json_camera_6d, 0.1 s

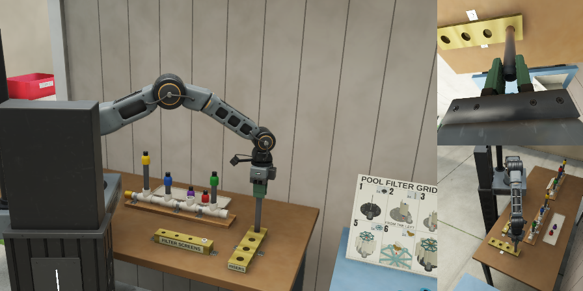R 140 159 1440, -2 95 31, 32 -29 90, 20. Base. Camera 774, 3 -95 -31
{"arm": {"position": [0.140, 0.159, 1.440], "rotation": [-0.948, -0.119, 0.296, 0.318, -0.286, 0.904], "gripper": 0.020}, "base": [0.000, 0.000, 0.000]}

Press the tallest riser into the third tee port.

{"arm": {"position": [0.141, 0.120, 1.427], "rotation": [-0.948, -0.122, 0.295, 0.318, -0.294, 0.901], "gripper": 0.000}, "base": [0.000, 0.000, 0.000]}
